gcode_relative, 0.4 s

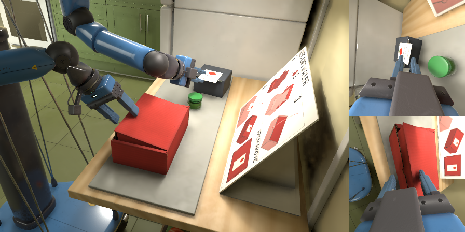R 360 10 102, 50 34 -79, 84 5 55, 64. L 489 323 110, 41 80 -44, -4 -47 -88, 20. Base. Camera 703 -573 547, -26 79 -56, 94 34 4

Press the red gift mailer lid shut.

T1 G91 G1 X-1.7 Y-0.1 Z-20.7 A0.0 B-0.3 C0.0 S64.1
M100 (base) -0.3 -0.1 0.0
